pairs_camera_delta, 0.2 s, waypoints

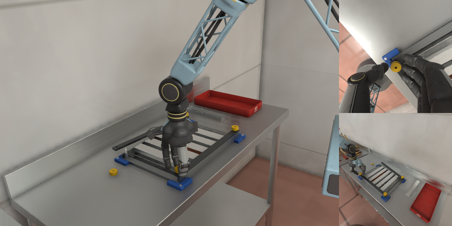R 32 175 1089, 4 90 43, -26 -40 88, 36, tips 0 -31 176, 30 27 178, 0 28 178, -30 28 178. Camera 665, -5 -92 -40

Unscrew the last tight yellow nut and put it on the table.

position x=-1 y=+1 z=-1 rotation rx=+1.3 ry=+24.6 rz=+10.7 grip=-1 thumb thumb_x=+0 thumb_y=+0 thumb_z=+0 index index_x=+0 index_y=+0 index_z=+0 middle middle_x=+0 middle_y=+1 middle_z=+0 ring ring_x=+0 ring_y=+0 ring_z=+0
